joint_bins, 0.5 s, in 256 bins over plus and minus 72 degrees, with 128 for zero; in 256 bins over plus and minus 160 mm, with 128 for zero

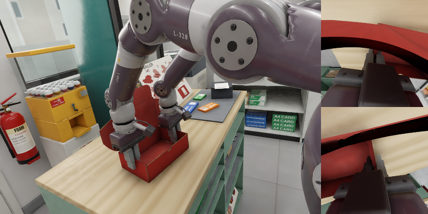R joints -18 71 0 64 -10 48 24, 563 -51 30, 1 -13 -99, 2 -99 13, 16. L joints -3 69 -9 79 0 41 4, 565 162 50, -1 1 -100, 1 -100 -1, 11. Torso joints 784. Base. Camera 117 446 432, 67 -65 -37, -73 -67 -14

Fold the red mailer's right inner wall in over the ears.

124 124 129 132 113 125 111 135 128 128 128 129 128 128 128 0 128 128 128 128
